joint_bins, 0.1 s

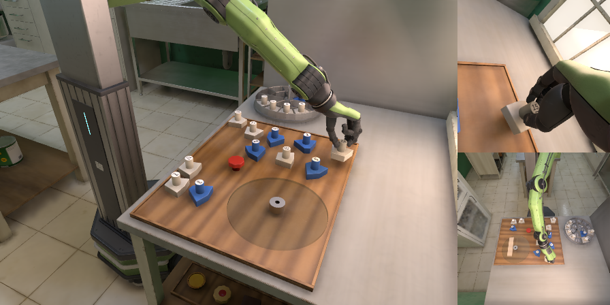R joints -45 69 41 14 91, 142 -798 81, -4 -20 -98, 77 -63 10, 16, tips 15 31 124, 23 62 125, 6 63 125, -10 41 60. Torso joints 795. Base. Camera -669 -1010 568, 66 50 -56, 60 -80 -1

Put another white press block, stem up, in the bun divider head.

121 137 130 133 139 4 128 128 128 128 128 128 128 128 128 128 128 127 128 128 128 128
